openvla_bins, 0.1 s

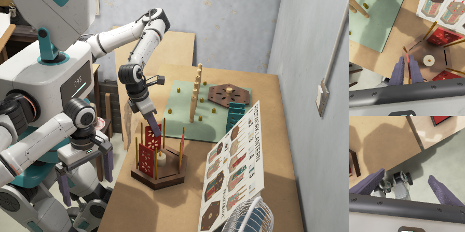R -242 206 1102, -4 83 56, -71 37 -59, 128. L -65 53 1392, 29 71 64, 38 53 -76, 15. Base. Camera 948, 4 -83 -56

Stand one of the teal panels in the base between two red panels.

128 128 128 128 128 128 255 128 124 126 128 128 128 31 128 128 128
